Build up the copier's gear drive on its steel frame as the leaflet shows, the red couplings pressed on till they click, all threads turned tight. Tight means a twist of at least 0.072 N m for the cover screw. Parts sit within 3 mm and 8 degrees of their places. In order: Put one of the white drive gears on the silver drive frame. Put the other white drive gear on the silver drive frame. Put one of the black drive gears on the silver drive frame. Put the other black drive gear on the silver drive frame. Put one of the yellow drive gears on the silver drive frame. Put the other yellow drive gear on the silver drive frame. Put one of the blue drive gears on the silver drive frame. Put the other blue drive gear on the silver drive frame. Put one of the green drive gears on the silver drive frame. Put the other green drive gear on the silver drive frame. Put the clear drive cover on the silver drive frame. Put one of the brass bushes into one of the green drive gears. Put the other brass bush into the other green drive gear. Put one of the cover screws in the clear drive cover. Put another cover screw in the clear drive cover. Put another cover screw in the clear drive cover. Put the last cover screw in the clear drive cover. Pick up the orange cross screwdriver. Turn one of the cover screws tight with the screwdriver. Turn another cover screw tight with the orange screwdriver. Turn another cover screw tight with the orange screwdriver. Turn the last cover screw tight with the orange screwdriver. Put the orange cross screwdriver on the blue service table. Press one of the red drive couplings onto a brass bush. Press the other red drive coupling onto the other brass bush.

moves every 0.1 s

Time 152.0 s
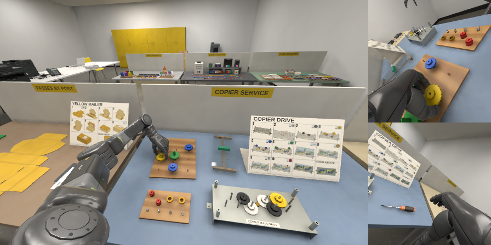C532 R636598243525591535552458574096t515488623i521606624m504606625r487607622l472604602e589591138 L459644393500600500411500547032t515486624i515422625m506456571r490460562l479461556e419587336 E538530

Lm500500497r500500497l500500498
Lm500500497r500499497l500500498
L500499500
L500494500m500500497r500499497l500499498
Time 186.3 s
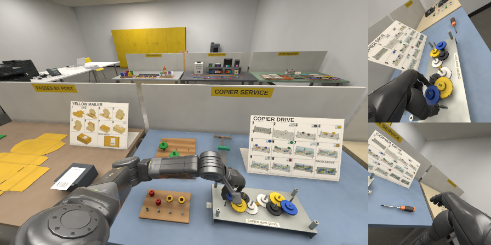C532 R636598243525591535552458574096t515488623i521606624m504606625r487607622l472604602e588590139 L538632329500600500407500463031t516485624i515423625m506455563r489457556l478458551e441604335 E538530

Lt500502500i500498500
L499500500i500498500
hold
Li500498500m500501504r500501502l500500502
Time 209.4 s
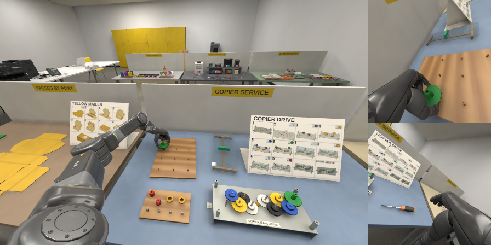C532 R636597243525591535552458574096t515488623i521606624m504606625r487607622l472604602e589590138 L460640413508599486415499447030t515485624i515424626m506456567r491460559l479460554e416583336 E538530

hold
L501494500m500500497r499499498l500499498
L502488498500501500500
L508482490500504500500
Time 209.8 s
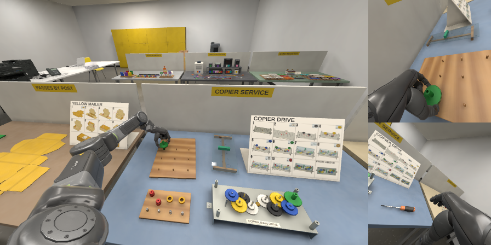C532 R636597243525591535552458574096t515488623i521606624m504606625r487607622l472604602e589590138 L461638413508599486415500447030t515485624i515424626m506456564r490459557l478459552e415582336 E538530

L516480479500509500500m500499499r500498499l500499499
L526483468500514500500
L533487460500518500500
L536490456500519500500
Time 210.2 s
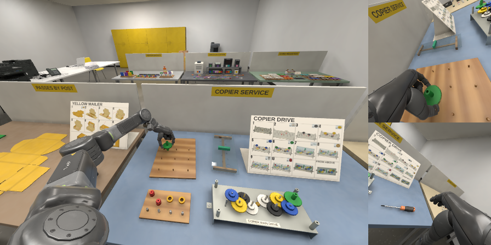C532 R636597243525591535552458574096t515488623i521606624m504606625r487607622l472604602e589590138 L470632401505599486407500463031t515485624i515424626m506455563r490457556l478458551e410580333 E538530

L536490456500520500500
L535491456499520500500
L536491456499519499500e503499502
L536491456499519499500
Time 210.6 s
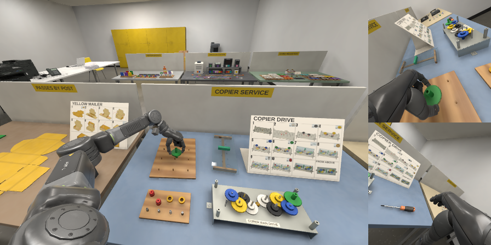C532 R636597243525591535552458574096t515488623i521606624m504606625r487607622l472604602e589590139 L484628383501599485400499490031t515485624i515424626m506455563r490457556l478458551e409579333 E538530

L536490457500519500500
L536490456500520500500
L536490456500520500500
L535491456499519500500
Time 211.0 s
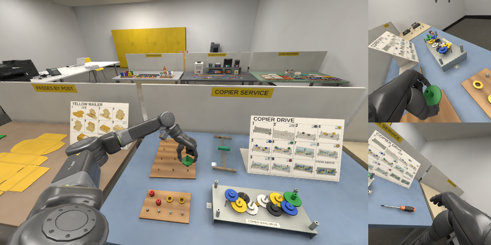C532 R636598243525591535552458574096t515488623i521606624m504606625r487607622l472604602e589590139 L498625365497599485402499518031t515485624i515424626m506455563r490457556l478458551e414582335 E538530

L535491457499519500500
L536490456499520499500e527507510
L535490457500519499500
L535490456500519500500
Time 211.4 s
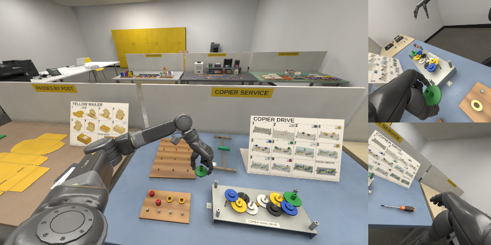C532 R636598243525591535552458574096t515488623i521606624m504606625r487607622l472604602e589591139 L513621347493599487410500544031t515485624i515424626m506455563r490457556l478458551e425585339 E538530

L535490456500519500500
L535490457499519500500
L533491458499519500500
L528494465499516500500
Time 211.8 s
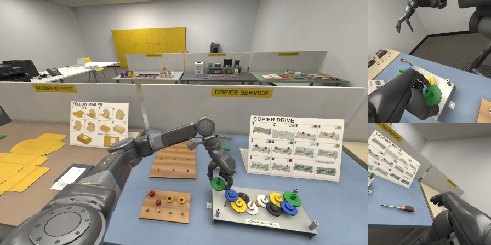C532 R636598243525591535552458574096t515488623i521606624m504606625r487607622l472604602e588591139 L526617329489599489426500567031t515485624i515424626m506455563r490457556l478458551e442589342 E538530

L520497475500511500500
L510502487500505500500
L502504496500502499500
L499504500
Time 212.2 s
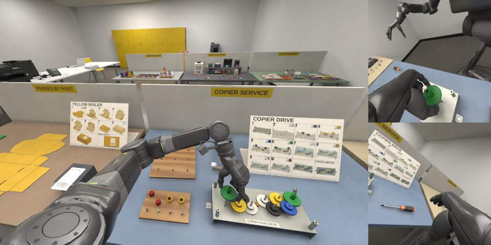C532 R636598244524591535552458574096t515488623i521606624m504606625r487607622l472604602e588591139 L532618322488599490433500574031t515485624i515424626m506455563r490457556l478458551e450590342 E538530

L499502501
hold
hold
hold
hold
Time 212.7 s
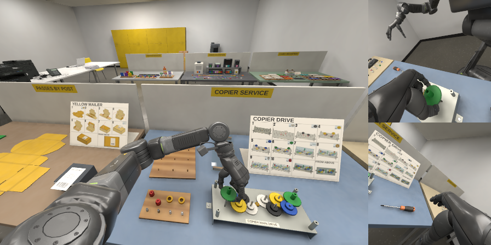C532 R636598243524591535552458574096t515488623i521606624m504606625r487607622l472604602e588591139 L532618322489599490433500574031t515485624i515424626m506455563r490457556l478458551e450590342 E538530

hold
hold
L498500501
hold
L498499501
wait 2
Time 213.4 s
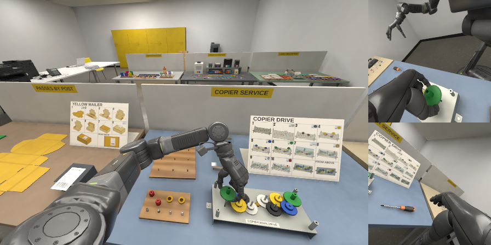C532 R636598243524591535552458574096t515488623i521606624m504606625r487607622l472604602e588591139 L532618322489599490433500574031t515485624i515424626m506455563r490457556l478458551e449590342 E538530

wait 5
L499500500500500501500
L500501499
L500503500
L499504500
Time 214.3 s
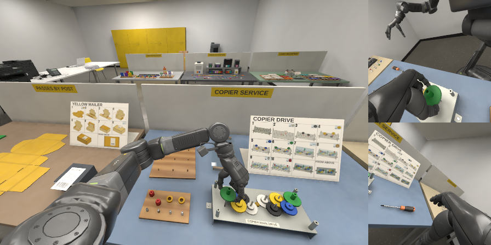C532 R636598243524591535552458574096t515488623i521606624m504606625r487607622l472604602e588591139 L532619322488599490433499574031t515485624i515424626m506455563r490457556l478458551e450591342 E538530

L499505501
L499504500
L499499500
hold
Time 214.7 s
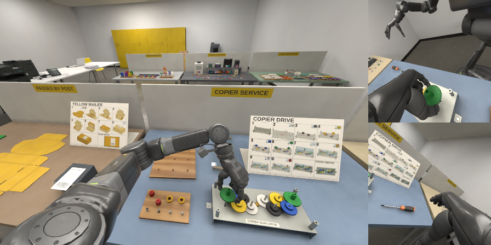C532 R636598243524591535552458574096t515488623i521606624m504606625r487607622l472604602e588591139 L532620321488599490433499574031t515486624i515424625m506455563r490457556l478458551e450591342 E538530

hold
hold
hold
hold
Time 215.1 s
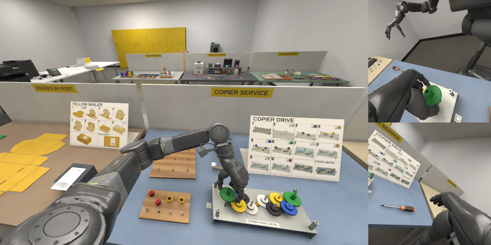C532 R636598243524591535552458574096t515488623i521606624m504606625r487607622l472604602e588591139 L532619322488599490433499574031t515486624i515424625m506455563r490457556l478458551e450591342 E538530

L499497501499500499500
L499495501
L499496501
hold
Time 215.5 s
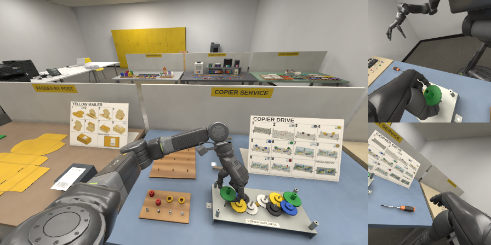C532 R636598243524591535552458574096t515488623i521606624m504606625r487607622l472604602e588591139 L532618322489599489433500574031t515486624i515424625m506455563r490457556l478458551e449591342 E538530

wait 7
L500499500500501500500
L500501500
L499503500
L499504500
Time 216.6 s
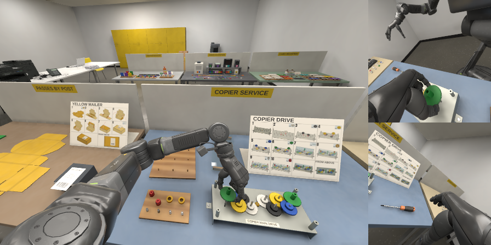C532 R636598243524591535552458574096t515488623i521606624m504606625r487607622l472604602e588591139 L532619321488599489434500575031t515486624i515424625m506455563r490457556l478458551e450591342 E538530

L499504501
L499503501
hold
hold
hold
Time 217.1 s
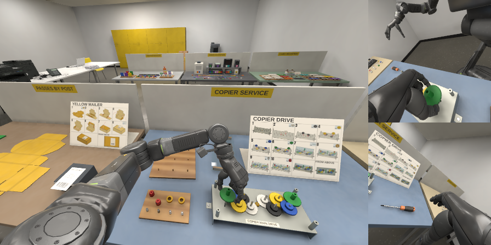C532 R636598243524591535552458574096t515488623i521606624m504606625r487607622l472604602e588591139 L532620322488599489434500575031t515486624i515424625m506455563r490457556l478458551e449592342 E538530

L499507500
L499514500
L499519501
L499518501
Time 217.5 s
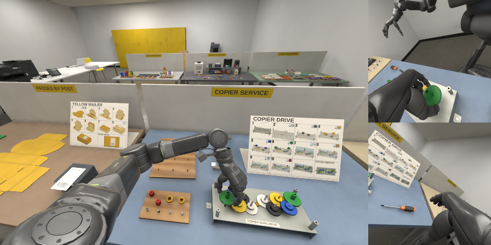C532 R636598243524591535552458574096t515488623i521606624m504606625r487607622l472604602e588591139 L532626321488599489434500575031t515485624i515424625m506455563r490457556l478458551e449593341 E538530

L499515501
L499511501
L499507501
L499504501t501487498i501512498
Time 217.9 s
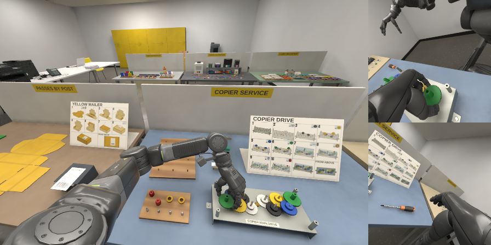C532 R636598243524591535552458574096t515488623i521606624m504606625r487607622l472604602e588591139 L532630322488599489434500575031t515485624i515424625m506455563r490457556l478458551e448596340 E538530

Lt500496500i500504500
Lt500501500i500499500
Lt500502500
Lt500502500i500499500
Lt500502500i500498500
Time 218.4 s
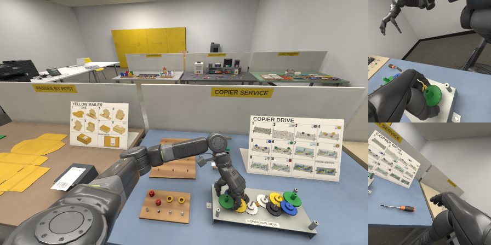C532 R636598243524591535552458574096t515488623i521606624m504606625r487607622l472604602e588591139 L532631322488599489434500575035t515488625i515421626m506455563r490457556l478458551e448596340 E538530

Lt500503500i500497500
Lt500502500
Li500498500m500501505r500500503l500502504
Lt500499500m500502507r500501504l500501503
Lm500502507r500502507l501502505
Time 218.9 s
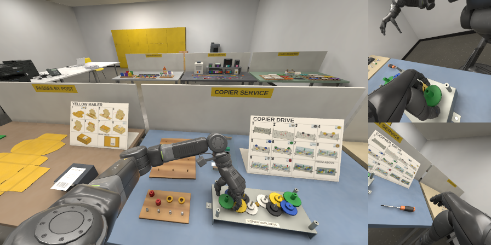C532 R636598243524591535552458574096t515488623i521606624m504606625r487607622l472604602e588591139 L532631322488599489434500575037t515490625i515418626m506457567r490458559l478459554e448596340 E538530

Lm500500506r500501504l500500503
Lm500499504r500499503l500500503
Lm500499503r500500502l500500502
L500496500r500501503
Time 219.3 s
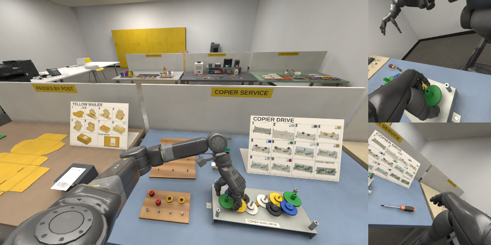C532 R636598243524591535552458574096t515488623i521606624m504606625r487607622l472604602e588591139 L532631322488599489434500575037t515489625i515418626m506457573r490458564l478460557e448596340 E538530

L500491500l501500501
L500486500l501500501
L499483500
L499486501l500501501
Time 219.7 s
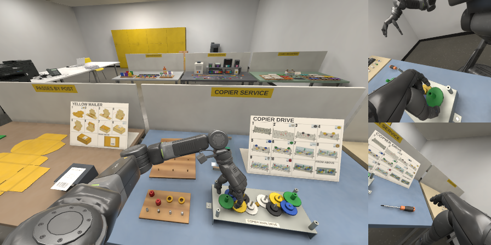C532 R636598243524591535552458574096t515488623i521606624m504606625r487607622l472604602e588591139 L532626321488599489434500575037t515489625i515418626m506457574r490460566l479460559e449594341 E538530

L499492501
hold
hold
hold
L499495500
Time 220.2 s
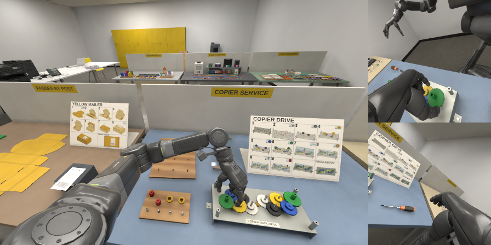C532 R636598243524591535552458574096t515488623i521606624m504606625r487607622l472604602e588591139 L532624322488599489434500575037t515489625i515418626m506457574r490460566l479461559e449593341 E538530

L499490500
L499485501
L500484501
L500486500
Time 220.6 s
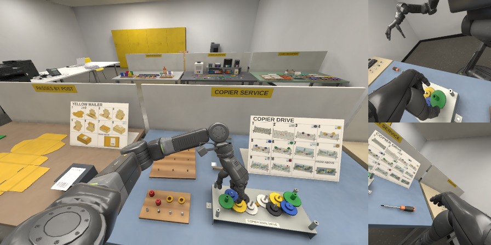C532 R636598243524591535552458574096t515488623i521606624m504606625r487607622l472604602e588591139 L532618322488599489434500575037t515489625i515418626m506457574r490460566l479461559e450591342 E538530

L499491500
L499496500
L499498501
hold
hold
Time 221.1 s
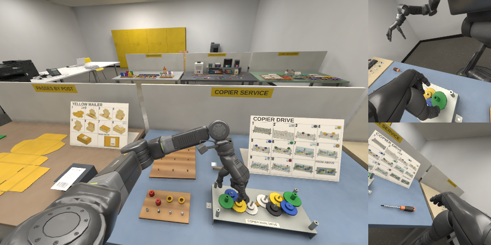C532 R636598243524591535552458574096t515488623i521606624m504606625r487607622l472604602e588591139 L532617321488599489434500575037t515489625i515418626m506457574r490460566l479461559e450591342 E538530

B501500500
B509500499
B523499498
B538499497
